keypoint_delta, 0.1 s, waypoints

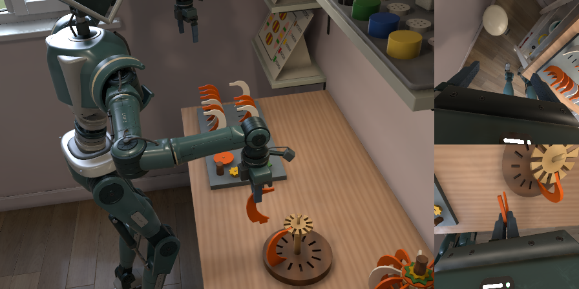R 43 874 954, 0 100 0, 27 0 -96, 5. L -175 796 1868, 0 100 0, 52 0 -86, 110. Base. Camera 1902, -4 59 81, 100 7 0

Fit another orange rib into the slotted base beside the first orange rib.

R500519444506500497496500505 L500501500 B500500500
